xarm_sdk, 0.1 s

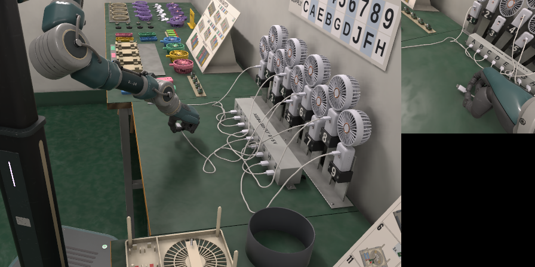R 140 -417 822, 19 16 -97, 65 -76 0, 0, tips 17 38 106, 20 52 108, 7 45 63, -10 43 56, -22 42 50. Base. Camera -937 -695 1470, 85 17 -51, 22 -97 4
arm.set_servo_cartesian([139.7, -417.4, 821.6, 179.9, -14.3, 40.3])
arm.set_gripper_position(0)
arm.move_thumb(17.3, 38.3, 106.3)
arm.move_index(19.6, 51.9, 108.3)
arm.move_middle(6.6, 45.3, 62.8)
arm.move_ring(-10.1, 43.2, 55.8)
arm.move_little(-22.0, 41.9, 50.5)
base.move(0.0, 0.0, 0.0)

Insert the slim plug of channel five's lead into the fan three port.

arm.set_servo_cartesian([139.8, -417.7, 824.0, 179.9, -14.3, 40.3])
arm.move_thumb(19.4, 50.2, 99.6)
arm.move_index(21.7, 40.7, 100.8)
arm.move_middle(6.6, 45.4, 62.8)
arm.move_ring(-10.2, 43.4, 55.6)
arm.move_little(-21.6, 41.9, 50.4)
base.move(0.1, -0.1, 0.0)
